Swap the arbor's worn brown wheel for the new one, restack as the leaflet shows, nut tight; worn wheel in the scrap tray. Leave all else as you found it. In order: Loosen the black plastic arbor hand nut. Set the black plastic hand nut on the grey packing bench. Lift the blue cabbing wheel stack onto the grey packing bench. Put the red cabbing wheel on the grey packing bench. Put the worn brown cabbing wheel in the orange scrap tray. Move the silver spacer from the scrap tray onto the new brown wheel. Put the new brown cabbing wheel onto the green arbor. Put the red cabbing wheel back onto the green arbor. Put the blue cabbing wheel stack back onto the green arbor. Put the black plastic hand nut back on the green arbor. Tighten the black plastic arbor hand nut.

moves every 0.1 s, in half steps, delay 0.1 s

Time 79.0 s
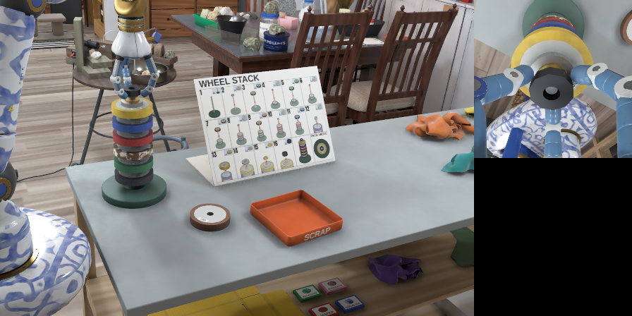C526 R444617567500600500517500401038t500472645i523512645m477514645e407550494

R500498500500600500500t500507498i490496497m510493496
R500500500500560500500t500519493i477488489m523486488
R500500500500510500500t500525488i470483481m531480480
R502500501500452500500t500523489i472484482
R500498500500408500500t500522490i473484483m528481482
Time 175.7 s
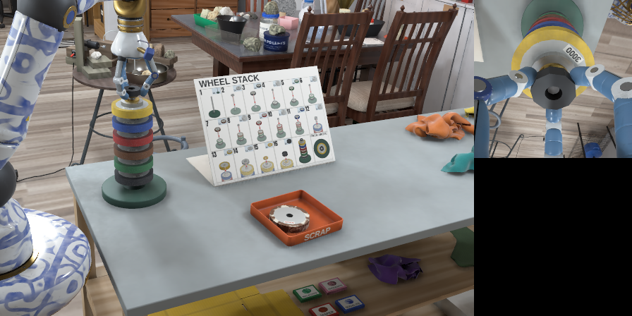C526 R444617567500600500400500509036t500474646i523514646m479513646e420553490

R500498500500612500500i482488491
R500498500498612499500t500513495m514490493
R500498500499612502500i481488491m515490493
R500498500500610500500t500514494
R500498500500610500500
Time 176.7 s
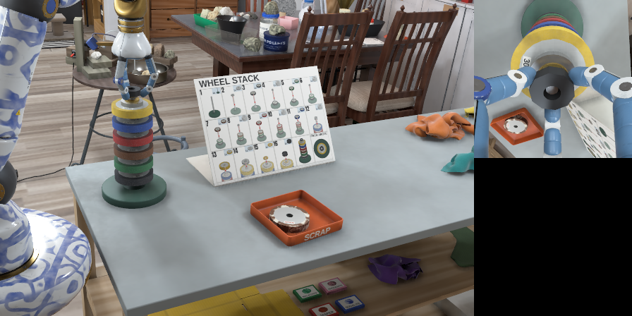C526 R444617567500600500558500581036t500473646i522514646m478512646e413551492

R497498501500610500500
R497498501499610502500
R496498503499610502500i484488491
R498498504500610500500
R498498504500610500500
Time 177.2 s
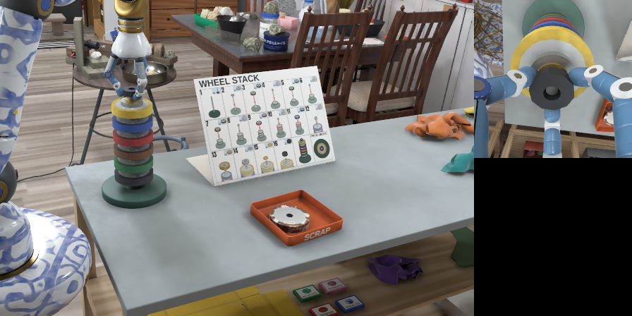C526 R444617567500600500600500491036t500473646i522514646m478512646e410551493

R498498504500610500500
R498498504500612500500
R498498504500612500500
R500498504500610500500
R500498504500610500500i483486491m516490492
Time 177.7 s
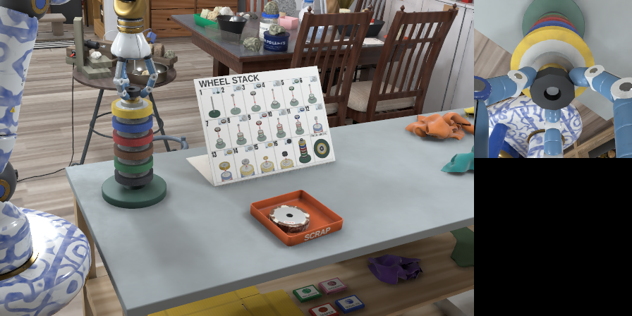C526 R444617567500600499542499409036t500474646i522514646m478513646e409550494

R500498504500610500500
R502498505500608500500t500512495i485488492m514491493
R503498504501574498500t500505498i493495497m506496497
Rt500499500i499500500m499500500
Rt500498500i501500500m499500500
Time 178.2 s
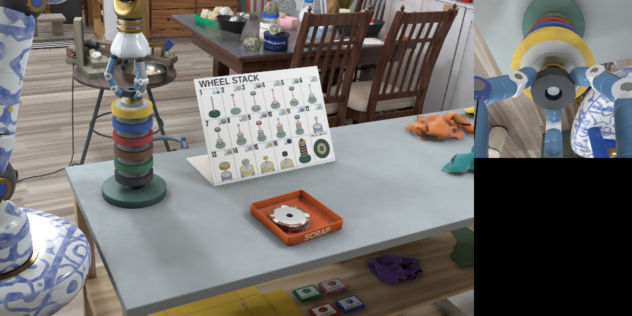C526 R444617567500600500469500405038t500474646i523515647m478514646e407550495

Rt500498500i501500500m499500500
Rt500497500i502500500m499499500
Rt500495500i504501499m496501499
Rt500498501i503500500m496500500
R500500500500472500500t500495501i506502500m493503500
R500500500500428500500t500490500i509504500m490505500
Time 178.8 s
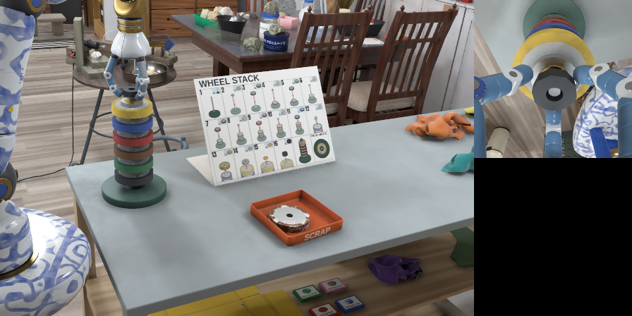C526 R444617567500600500472500404047t500469646i527517646m473516646e407550495

R500500500500398500500t500490500m492505500
R501500498500390500500t500497500i502501500m498501500
R498498499500390500500t500505499i495497499m505497499
R498498499502390501500t500515497i483490496m517491496
R500500500502390501500t500503500i497498500m503499500
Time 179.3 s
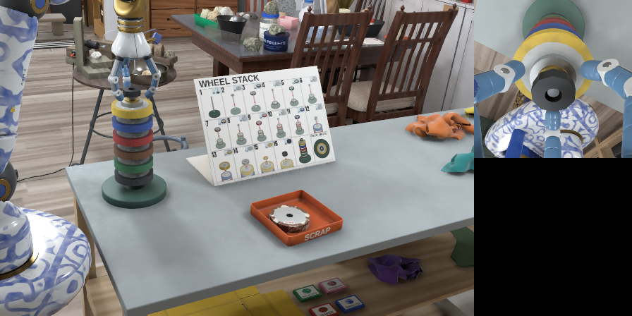C526 R444617567500600500562500422057t500463646i531518646m468518646e409550494

R501500498501390498500t500507499i491495498m508495498
R502500501501388498500t500495502i506504502m495503502
R500500500500388500500
R500500500500390500500i507503502
R500498500500390500500i503501501
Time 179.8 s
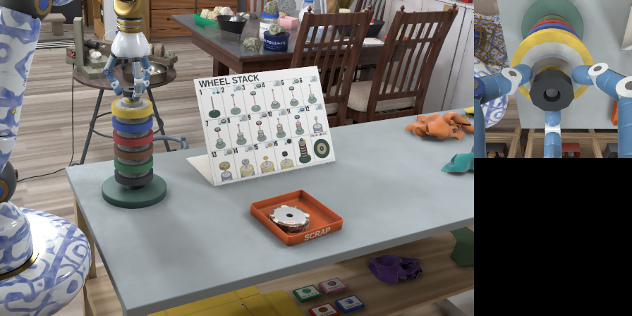C526 R444617567500600500599500515051t500466647i528517646m471516646e411551493

R500498500500390500500
R500500500500390500500
R501500498500390500500
R501500498500390500500
R500500500500390500500
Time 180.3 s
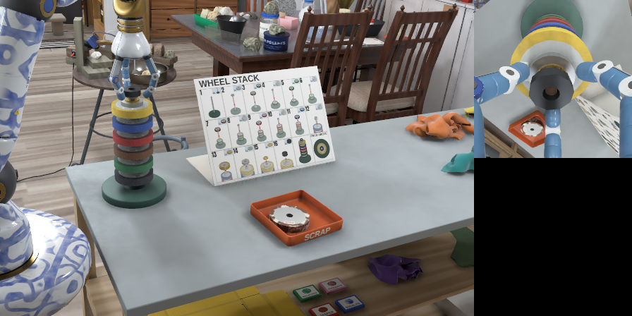C526 R444617567500600500527500596054t500465647i530517647m470517646e413551492

R500500500500390500500
R500500500500390500500
R500500500502390501500t500501500i499500500
R500500500502388501500t500505500i495497500m505497500
R500500500500388500500m509495500
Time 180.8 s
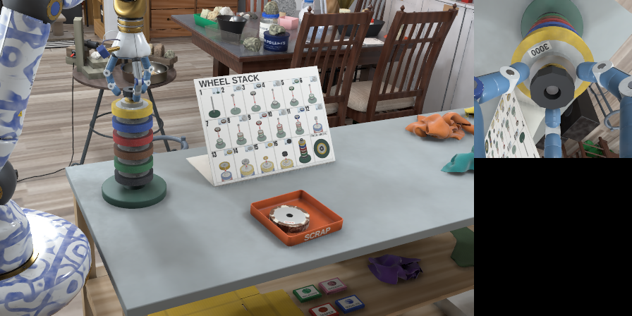C526 R444617567500600500438500578053t500466647i530517647m470517646e416552491

R500498500501390498500t500505500i495497500m504498500e519504494
R500498500501390498500t500505500i495497500m504498500
R499500497500390500500t500501500i498499500
R500500500500390500500t500506498i490493496m509495497
R500500500500418500500t500514494i482490491m517490492
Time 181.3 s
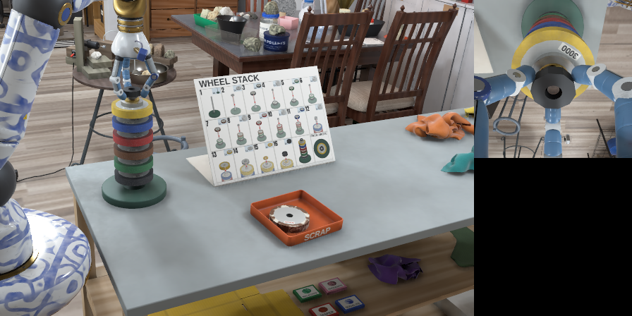C526 R444617567500600500401500485040t500471647i524515647m476513647e421553490

R500500500500464500500t500517493i478486488m522488489
R500500500500522500500t500512495i483489491m518492492
R500498500500574500500t500508497i487490494m514495494
R501498498500602500500i486491494
R501498498500610500500t500510496i484491492m515493493
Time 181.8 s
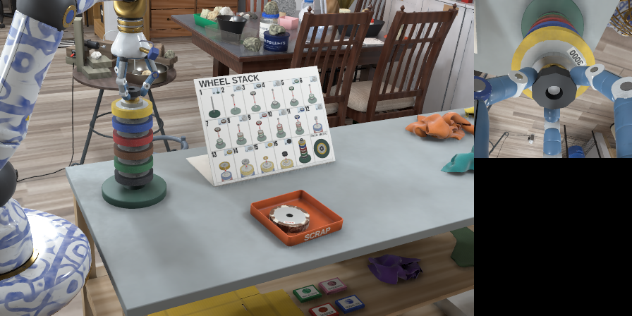C526 R444617568500600500400500495036t500474646i524513646m478511646e420552490

R501498498500612500500t500512495i481490491m517492492
R498500499500612500500t500515494i478488489m520490490
R498498499500610500500
R498498499499610502500
R498498499499610502500m520491490
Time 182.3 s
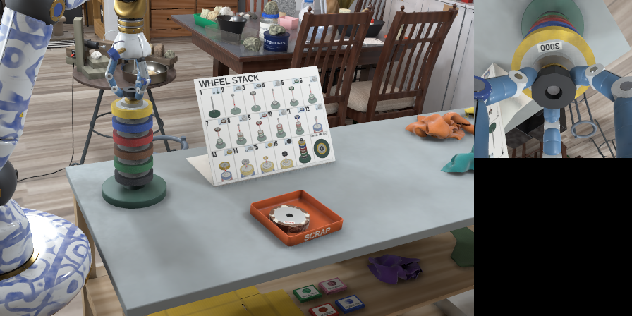C526 R444617567500600500446500584035t500474646i523513646m478511646e415551491

R497498501499610502500
R497498501500610500500
R497498501500612500500
R496498503500612500500
R496498503499610502500
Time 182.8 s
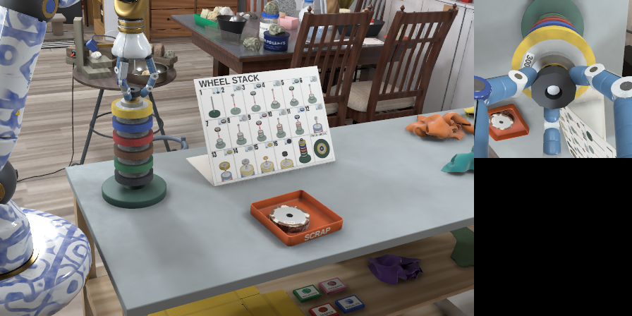C526 R444618567500600500555500584035t500474646i523513646m478511646e412551492

R498498504500610500500
R498498504500610500500i480489490m520493490
R498498504500610500500
R497498505500610500500
R499498506500610500500
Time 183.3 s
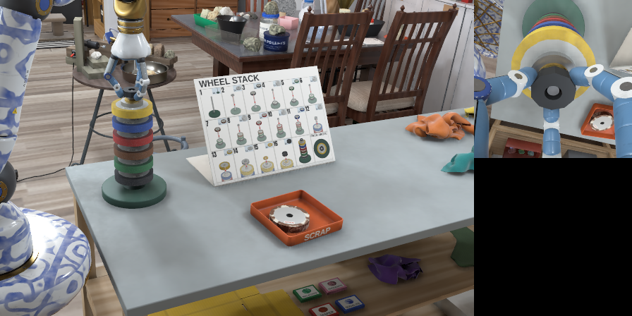C526 R444618567500600499600500505035t500474646i523514646m478511646e410550493

R500498504500612500500
R502498505500612500500
R502498505500610500500t500513494i481488490m521493490
R503498504500610500500
R503498504500610500500
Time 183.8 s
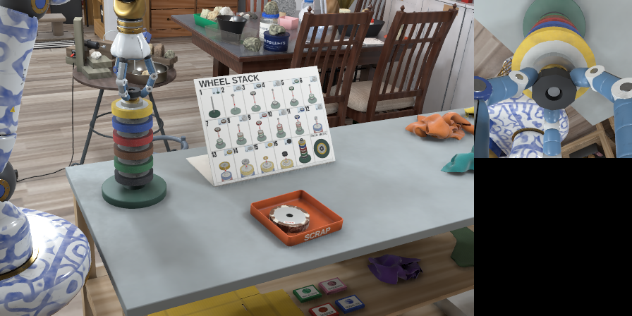C526 R444618567500600499555500416035t500475645i522515646m477512646e408550494

R503498504500612500500
R504498502500610500500t500512495i481487490
R504498502500582500500t500506498i491493496m510496496
R502498501501536498500t500499500i499500500m500499500
Ri500501500m499500500
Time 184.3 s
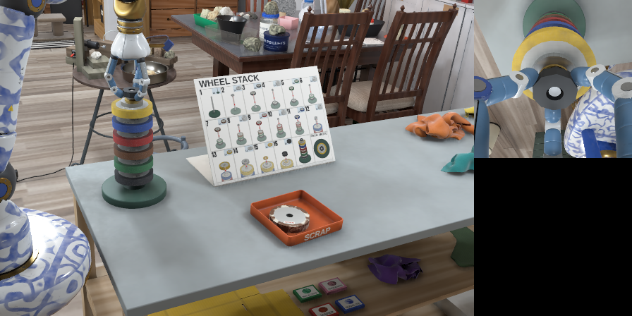C526 R444618567500600500469500405037t500475645i524515646m478513646e407550495

Rt500498500i501501500m498500500
Rt500498500m498501500
Rt500497500i502501500m498501500
Rt500494500i505502500m495504500
R500500500500482500500i504501500m496503500
R500500500500440500500t500491501i508503500m492505500
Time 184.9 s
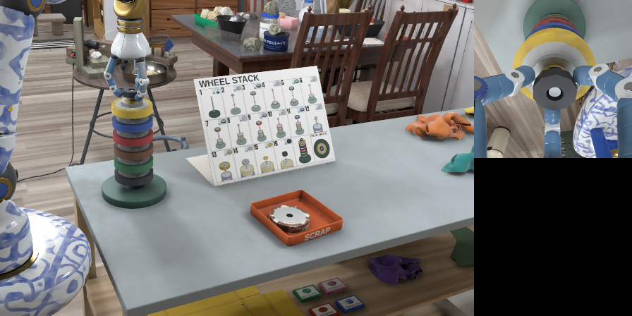C526 R444618567500600500471500404047t500469646i527517647m472516646e407550495

R501500498500406500500t500491501i508504500m492505500
R501500498500392500500i507503500
R500500500500390500500t500502500i497498500m503499500
R500498500500390500500t500511498i486492497m513492497
R500498500501390498500t500503500i497498500m502498500
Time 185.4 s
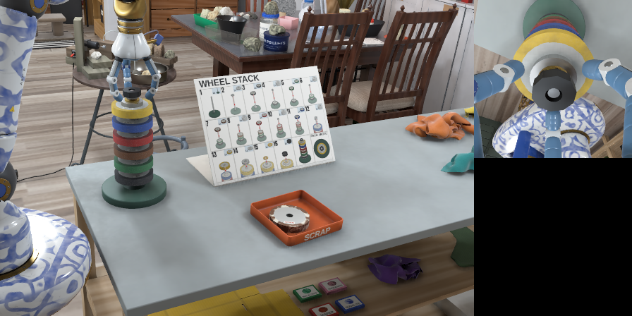C526 R444618567500600500557500418061t500462646i533519647m467520646e409550494

R500500500503390499500t500504499i495497499m505497499
R500500500502390501500t500498501i504502501m497502501
R501500498500390500500
R501500498500388500500m498501501
R500498500500388500500
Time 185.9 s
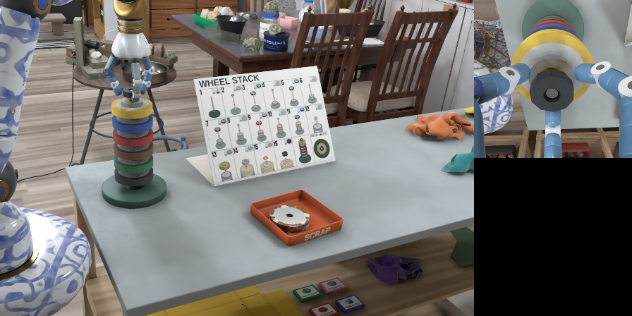C526 R444618567500600500600500509052t500465646i529517646m471517646e410551493

R500498500500390500500
R500500500500390500500
R500500500500390500500
R500500500502390501500
R500500500502390501500
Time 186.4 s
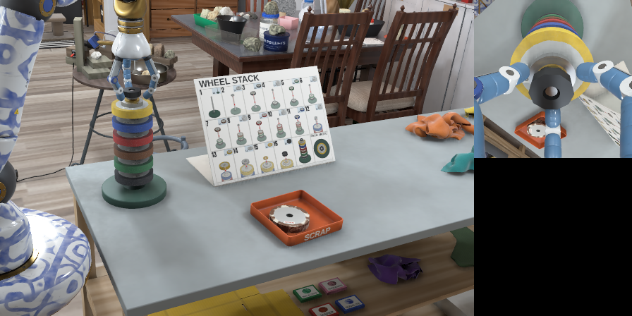C526 R444618567500600500542500591054t500465646i530517646m470517646e413551492

R500500500501390498500
R500500500501390498500
R498500499500390500500e517504493
R501498498500390500500t500504500i497498500m504498500
R501498498500390500500t500510500i492495500m509495500
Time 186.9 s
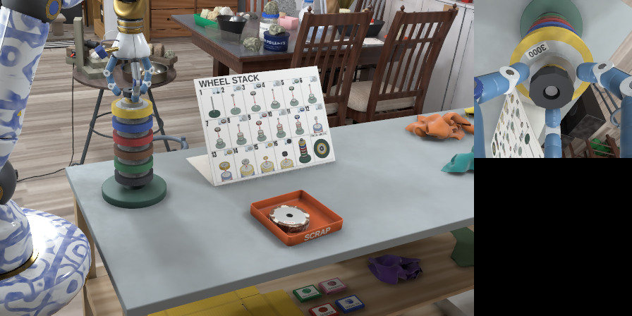C526 R444618567500600500443500582053t500465646i530517646m470517646e416552491

R500500500500390500500t500505499i494496499m506497499
R500500500501390498500t500501500i500500501m501500500
R500500500503388499500i500501500m502499500
R498500499500388500500t500509497i489494496m511494496
R500500500500408500500t500519493i476486489m523486489
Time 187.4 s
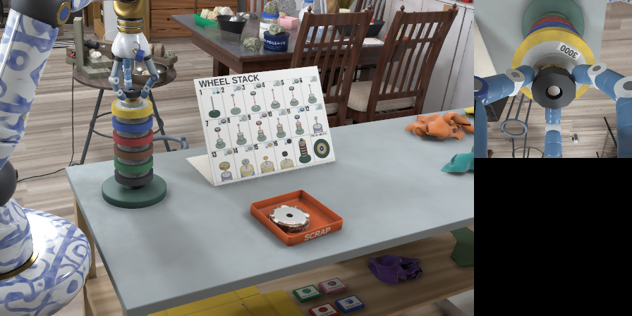C526 R444618567500600500400500491042t500471646i526515647m476514646e420553490

R500500500500450500500t500527487i468481480m531482480
R500498500500502500500t500524489i470482482m529483482
R499498502500558500500t500522490i473484484m527485483
R499498502500596500500t500520491i474486485m525485485
R499498502500610500500t500519492i475487487m523486487
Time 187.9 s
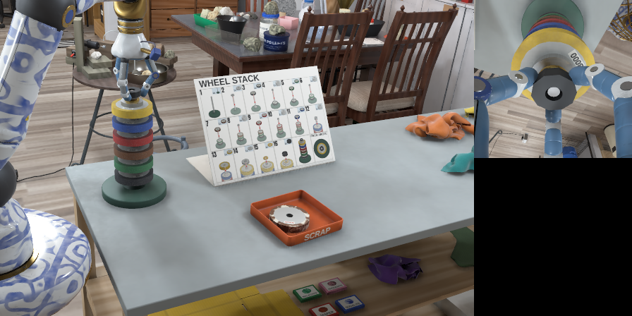C526 R444618567500600500401500488035t500474645i523513646m479513645e420552490

R499498502500612500500t500518492m522486487
R499500502500614500500i476488488m522486488
R499500502500614500500i476489488
R499498502499612502500
R499500502499612502500t500518493m521487489
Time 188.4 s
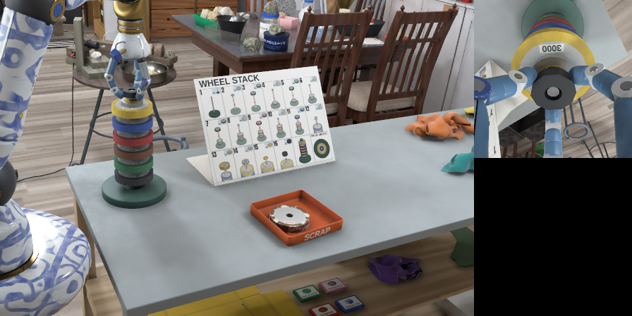C526 R444618567500600500440500580036t500474646i523513646m479512645e415551491

R499500502500612500500
R499498502500612500500
R499500502500612500500i477490489m521488489
R499500502500612500500t500518493i478490490
R499500502500612500500t500517493m521489489
